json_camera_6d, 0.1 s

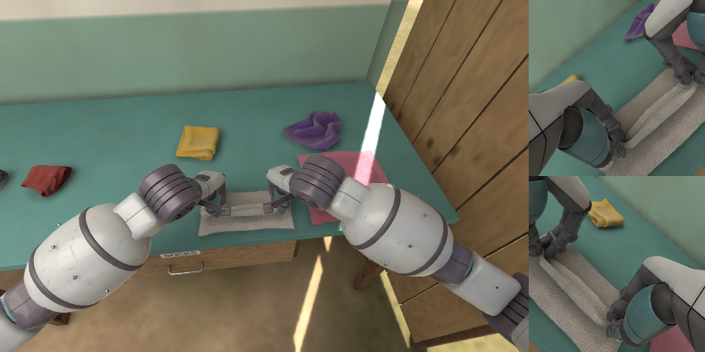R 43 77 722, 1 64 77, -34 -72 61, 0, tips 21 44 154, 30 63 155, 6 62 154. L -130 89 709, 1 65 76, -14 76 -64, 0, tips 21 -49 154, 30 -69 155, 6 -68 154. Base. Head -6 52. Camera 1451, 0 -62 -78
{"right": {"position": [0.043, 0.077, 0.722], "rotation": [-0.942, 0.266, -0.207, -0.337, -0.719, 0.608], "gripper": 0.000, "thumb": [0.021, 0.044, 0.154], "index": [0.030, 0.063, 0.155], "middle": [0.006, 0.062, 0.154]}, "left": {"position": [-0.130, 0.089, 0.709], "rotation": [0.990, 0.106, -0.098, -0.144, 0.756, -0.639], "gripper": 0.000, "thumb": [0.021, -0.049, 0.154], "index": [0.030, -0.069, 0.155], "middle": [0.006, -0.068, 0.154]}, "base": [0.000, 0.000, 0.000], "head": [-0.101, 0.901]}

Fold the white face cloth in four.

{"right": {"position": [0.044, 0.082, 0.717], "rotation": [-0.942, 0.266, -0.207, -0.337, -0.719, 0.608], "gripper": 0.040, "thumb": [0.022, 0.024, 0.154], "index": [0.030, 0.090, 0.155], "middle": [0.006, 0.089, 0.155]}, "left": {"position": [-0.129, 0.096, 0.704], "rotation": [0.989, 0.107, -0.098, -0.145, 0.756, -0.639], "gripper": 0.039, "thumb": [0.022, -0.025, 0.153], "index": [0.029, -0.088, 0.155], "middle": [0.006, -0.090, 0.154]}, "base": [0.000, 0.000, 0.000], "head": [-0.100, 0.900]}
